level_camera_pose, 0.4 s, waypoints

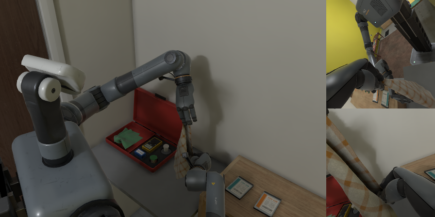R 116 890 933, -43 50 75, 87 0 49, 0, tips 16 40 125, 24 50 125, 6 51 126, -13 48 121. L 88 690 921, 26 97 -1, 7 0 100, 0, tips 13 -43 124, 24 -54 126, 6 -54 126, -13 -48 121. Base. Camera 1855, 0 57 82, 100 0 0
R529723483457550575587500549000t500500500i500500500m500500500r500500500 L522672480526597499507500600000t500500500i500500500m500500500r500500500 B500500500

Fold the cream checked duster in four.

R533718483461568561582495557000t503524491i499487495m500491496 L520679487526597499507500600000t507476491i499516494m500509496 B500499500
